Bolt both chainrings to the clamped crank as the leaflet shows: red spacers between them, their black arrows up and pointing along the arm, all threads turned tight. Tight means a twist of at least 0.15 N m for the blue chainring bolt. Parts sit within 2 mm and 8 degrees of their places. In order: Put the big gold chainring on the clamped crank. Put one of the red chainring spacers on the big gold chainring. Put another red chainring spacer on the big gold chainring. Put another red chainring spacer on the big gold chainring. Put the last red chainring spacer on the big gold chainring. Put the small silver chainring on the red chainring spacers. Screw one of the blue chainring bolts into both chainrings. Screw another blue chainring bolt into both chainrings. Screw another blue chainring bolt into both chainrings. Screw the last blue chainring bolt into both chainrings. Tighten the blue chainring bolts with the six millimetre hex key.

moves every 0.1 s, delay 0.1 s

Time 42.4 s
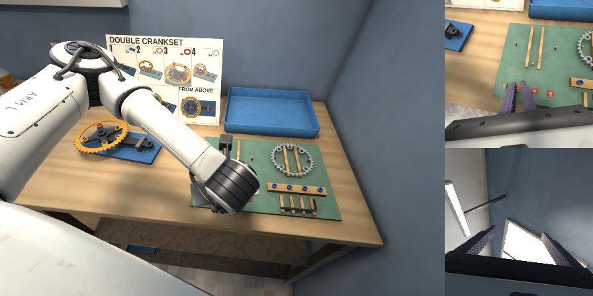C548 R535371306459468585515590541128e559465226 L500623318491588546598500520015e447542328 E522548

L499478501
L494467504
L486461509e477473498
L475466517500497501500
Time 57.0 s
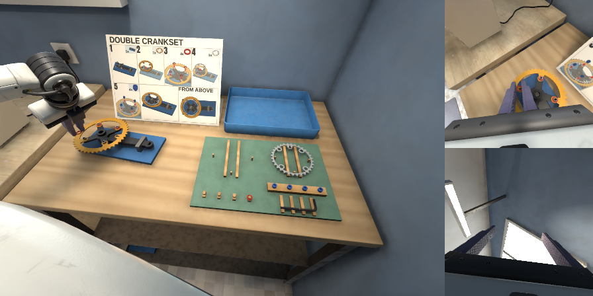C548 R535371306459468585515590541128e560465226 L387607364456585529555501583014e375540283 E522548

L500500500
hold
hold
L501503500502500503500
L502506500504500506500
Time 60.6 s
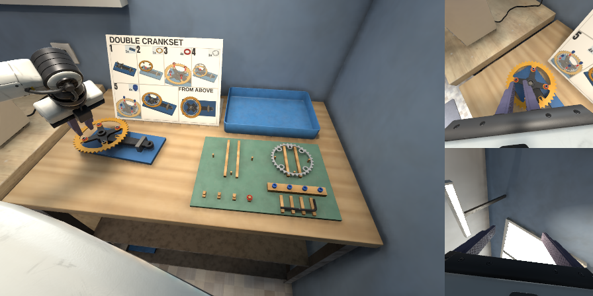C548 R535371306459468585515590541128e560465226 L400603360458585532561500580022e376540285 E522548

L550501483499508500500
L550501482499508499500e515492523
L550501482500508499500
L550500482500508500500
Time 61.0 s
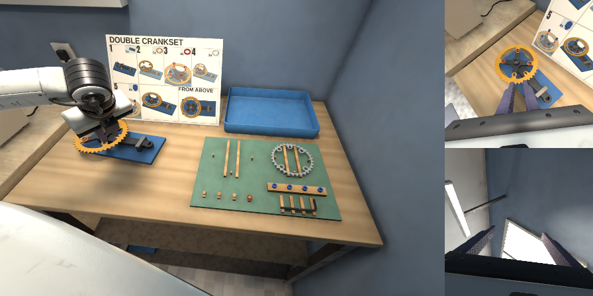C548 R535371306459468585515590541128e560465226 L422603352462585537570500572022e381537294 E522548

L550501482499508500500
L549501483499507499500e532491532
L549500483499507499500e536490532
L550500482499508500500e541492531
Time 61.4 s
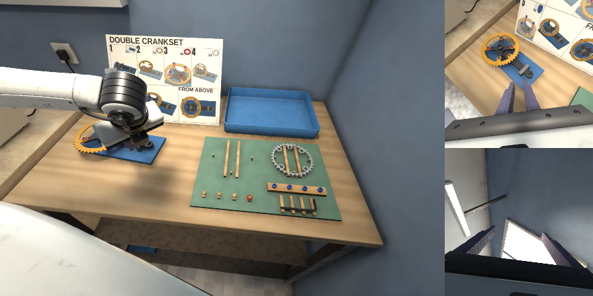C548 R535371306459468585515590541128e560465226 L444603344466585542578500563022e393534308 E522548

L550501482500508500500e545495529
L550500483500508499500e548496525
L550500482499508499500e550497522
L550500482499508499500e552496518
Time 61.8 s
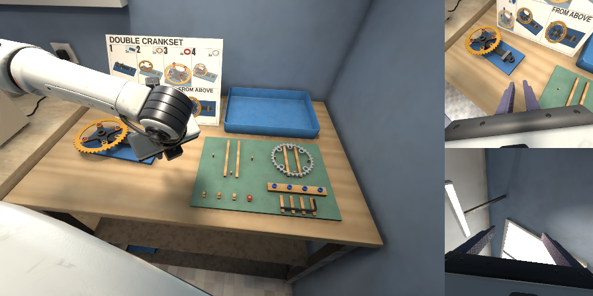C548 R535371306459468585515590541128e560465226 L466603336471584545585500553022e414531321 E522548

Re501500501 L550500482500508499500e555488512
L550500483500508500500e555488508
L550500483500509500500e553495504
L550501482499509499500e552492499
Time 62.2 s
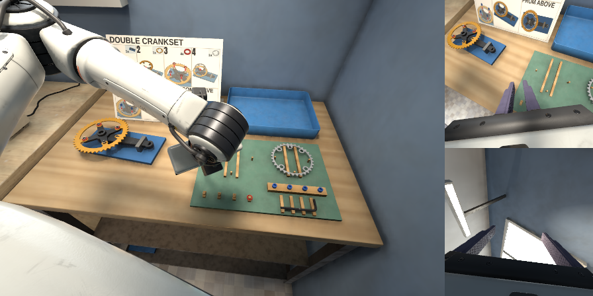C548 R535371306459468585515590541128e560465226 L489602328477584549591500542022e439527327 E522548

L550501482500508499500e551487494
L548502483500508499500e548494492
L545506484500508499500e541503492
L533516488499507499500
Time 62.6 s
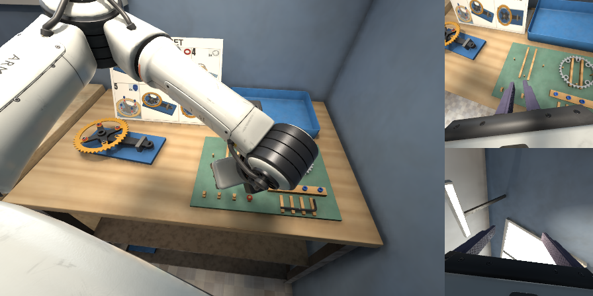C548 R535371306459468585515590541128e560465226 L511603320483584551595500530022e462524325 E522548

L520524493500506499500
L509524498500505499500
L503518500500504500500
L501511500
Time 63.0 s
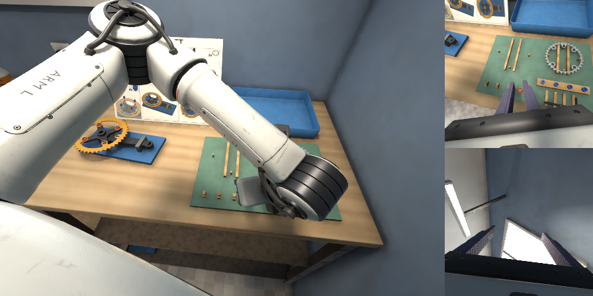C548 R535371306459468585515590541128e559465226 L521612317488585552598500522022e472529323 E522548

L500506500
L500503500
hold
hold
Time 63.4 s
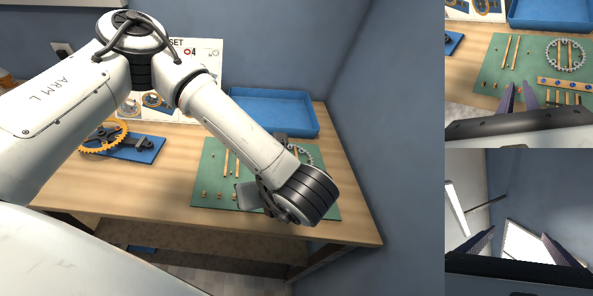C548 R535371306459468585515590541128e559465226 L521615317489585552598500520022e472531323 E522548

L500500500
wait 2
L499507499
L499515499
L499516499499500499500
L499513500
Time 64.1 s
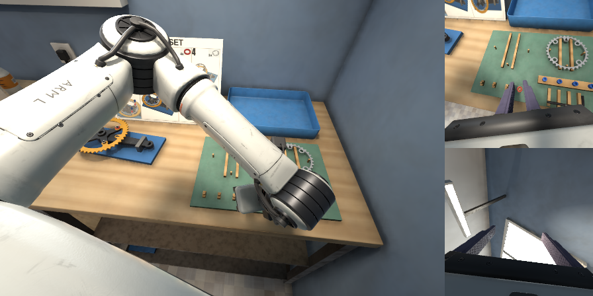C548 R535371306459468585515590541128e559465226 L521618316489585552598500520022e473533323 E522548

L500507500
L500503500
hold
hold
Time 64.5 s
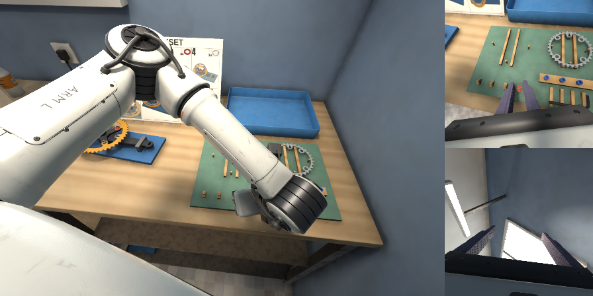C548 R535371306459468585515590541128e559465226 L521622316490585552598500520022e473536323 E522548

L500500500500500500488
hold
hold
hold
hold
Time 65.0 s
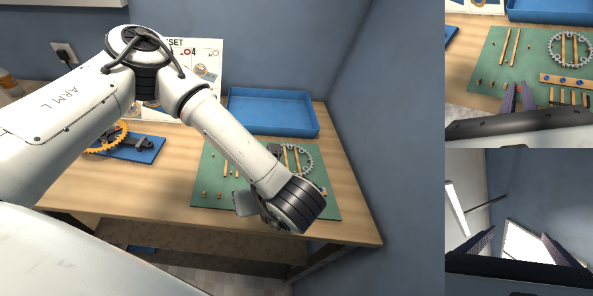C548 R535371306459468585515590541128e559465226 L521622316490585552598500520014e473536323 E522548

L500500500500500500495
L500500500500500500504
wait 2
L500490500
L499478500
L493466503
L484460506500499501500e479472503
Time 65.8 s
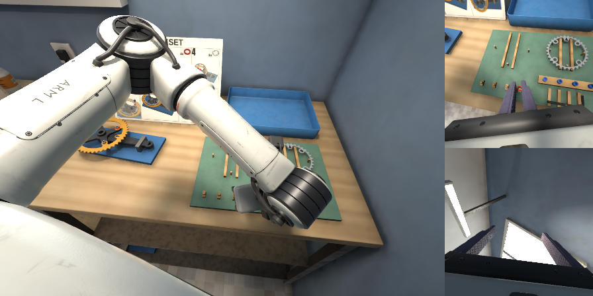C548 R535371306459468585515590541128e559465226 L520616316490585551598499520014e471533323 E522548

L470467511500495501500
L458478516500491501500
L452489519500491500500
L450496519500492501500
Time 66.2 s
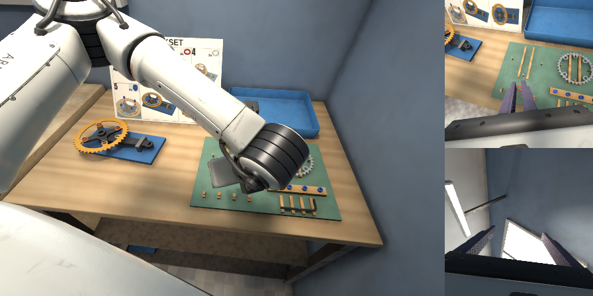C548 R535371306459468585515590541128e559465226 L508603321486585551596500526014e457523326 E522548

L450499519501492501500e451497499
L450500519501492501500e450497495
L449500519500492501500e447500491
L449499519500491501500e446503487
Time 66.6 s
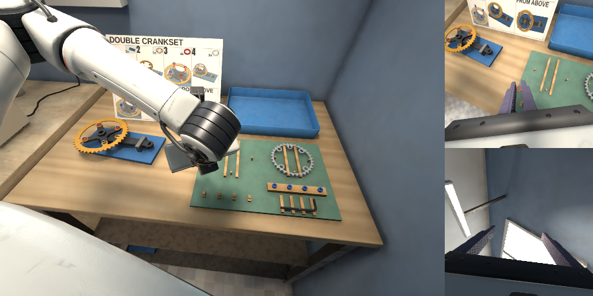C548 R535371306459468585515590541128e560465226 L483602331480585549592500539014e434522325 E522548

L450499519500492501500e448505483
L450500518500492501500e449506479
L450500518501492500500e451508475
L450499519501492501500
